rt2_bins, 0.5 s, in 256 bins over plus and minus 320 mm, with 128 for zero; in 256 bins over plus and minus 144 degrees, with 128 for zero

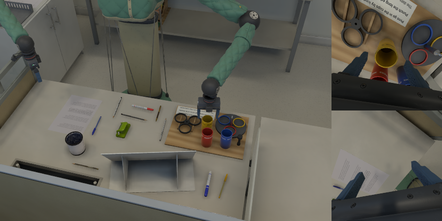R 563 -424 221, 0 0 -100, -78 -63 0, 110. L 659 561 129, 0 0 -100, -13 99 0, 85. Base. Camera 1947 601 1519, -67 -14 -72, -17 98 -3

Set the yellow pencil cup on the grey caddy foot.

0 128 128 128 128 128 128 0 128 128 114 128 128 128 151 128 128 128
